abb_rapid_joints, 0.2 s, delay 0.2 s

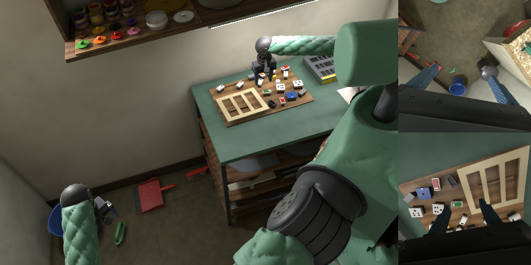R joints 26 66 -36 105 67 -88 64, 665 -523 992, 0 0 -100, 59 81 0, 62. L joints 28 68 -30 113 72 -97 32, 649 499 1094, 0 0 -100, 0 100 0, 110. Torso joints 886. Base. Camera 16 539 2076, 49 -43 -76, -76 -64 -12
T_ROB_R: MoveAbsJ [25.7,66.0,-35.8,105.3,67.1,-88.1,64.2], vmax, fine, tool0;
T_ROB_R: g_MoveTo 61.8;
T_ROB_L: MoveAbsJ [28.0,67.9,-30.2,112.8,71.8,-96.8,32.4], vmax, fine, tool0;
T_ROB_L: g_MoveTo 110.0;
Set_torso [886.2];
Set_base [0.0,0.0,0.0];

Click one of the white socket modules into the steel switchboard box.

T_ROB_R: MoveAbsJ [18.1,70.9,-31.6,98.8,70.1,-80.7,69.0], vmax, fine, tool0;
T_ROB_L: MoveAbsJ [28.2,67.8,-30.2,112.7,71.8,-97.0,32.4], vmax, fine, tool0;
Set_base [0.0,0.1,0.0];
